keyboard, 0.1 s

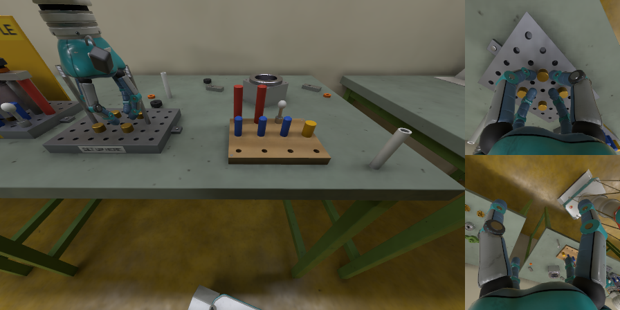R 491 -166 5, 1 100 -1, -95 1 31, 126, tips 0 -73 123, 72 0 123, 0 72 123, -72 0 123. L -230 147 295, 0 100 0, -1 0 -100, 32, tips 0 22 123, 22 0 123, 0 -23 123, -23 0 123. Base. Camera 1030, 0 66 75, 100 0 0

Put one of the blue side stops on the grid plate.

L> d1 r22 z2
